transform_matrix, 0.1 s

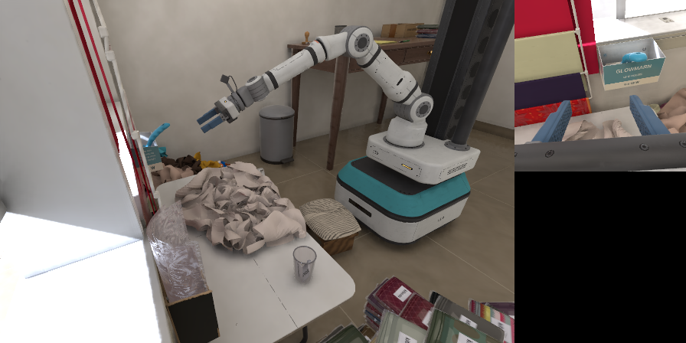R 902 -180 309, 89 -11 -43, -12 -99 0, 76. Camera 1116 665 611, -38 -78 -50, -89 46 -3
matrix: 0.431 -0.119 0.894 0.902 -0.055 -0.993 -0.105 -0.180 0.900 -0.004 -0.435 0.309; gripper: 0.076

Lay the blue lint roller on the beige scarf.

matrix: 0.357 -0.119 0.926 0.920 -0.041 -0.993 -0.111 -0.231 0.933 0.002 -0.360 0.322
